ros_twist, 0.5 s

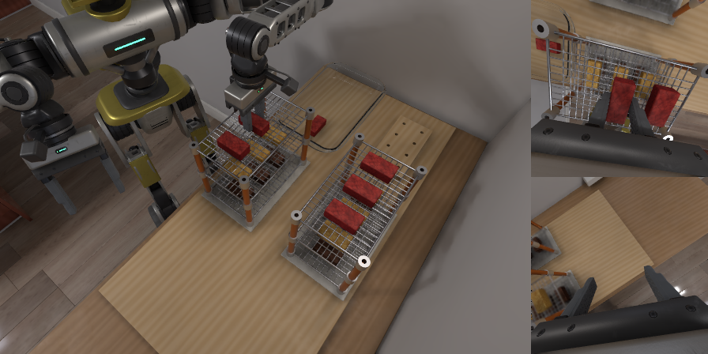R 420 -210 303, 51 -4 -86, -7 -100 1, 80. L 406 148 271, 0 0 -100, 31 -95 0, 32. Base. Camera 840 -101 828, -44 28 -85, 56 83 -1

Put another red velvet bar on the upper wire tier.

right_twist: {linear: {x: 0.000, y: 0.000, z: 0.000}, angular: {x: 0.00, y: 0.00, z: 0.00}}
right_gripper: {position: 0.080}
left_twist: {linear: {x: -0.002, y: -0.001, z: -0.019}, angular: {x: -0.01, y: 0.01, z: 0.00}}
left_gripper: {position: 0.031}
cmd_vel: {linear: {x: 0.000, y: 0.000}, angular: {z: 0.000}}
